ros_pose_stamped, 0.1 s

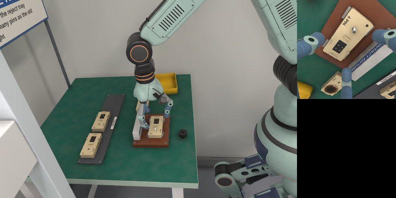R 415 46 873, -6 -2 -100, 99 10 -6, 76, tips 0 -44 147, 44 24 147, -38 22 147. Base. Camera 309 647 1376, 15 -80 -58, -99 -11 -10
pose: {position: {x: 0.4150, y: 0.0458, z: 0.8735}, orientation: {x: -0.669, y: -0.743, z: 0.028, w: 0.018}}
gripper: {position: 0.0760}
thumb: {thumb_x: 0.0000, thumb_y: -0.0439, thumb_z: 0.1468}
index: {index_x: 0.0441, index_y: 0.0239, index_z: 0.1465}
middle: {middle_x: -0.0380, middle_y: 0.0222, middle_z: 0.1468}
base: {forward: 0.0000, left: 0.0000, turn_left: 0.000}

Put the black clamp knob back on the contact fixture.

pose: {position: {x: 0.3914, y: 0.0532, z: 0.8805}, orientation: {x: -0.507, y: -0.861, z: 0.021, w: 0.020}}
gripper: {position: 0.0717}
thumb: {thumb_x: 0.0000, thumb_y: -0.0436, thumb_z: 0.1468}
index: {index_x: 0.0377, index_y: 0.0220, index_z: 0.1463}
middle: {middle_x: -0.0378, middle_y: 0.0216, middle_z: 0.1470}
